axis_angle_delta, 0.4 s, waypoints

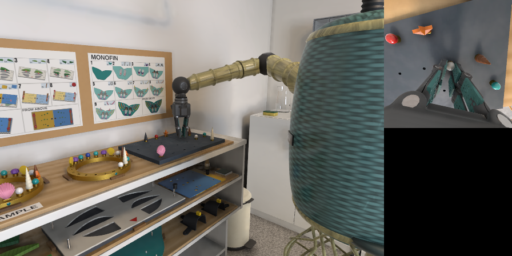R 615 -487 877, 0 1 -100, -87 -49 0, 16. Base. Camera 332 661 1162, 19 -96 -21, -98 -20 0

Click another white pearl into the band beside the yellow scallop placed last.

position: 2.9 5.4 4.3; rotation: -0.18 -0.26 0.95 1.4; gripper: 0.0
base: 0.0 0.0 0.0
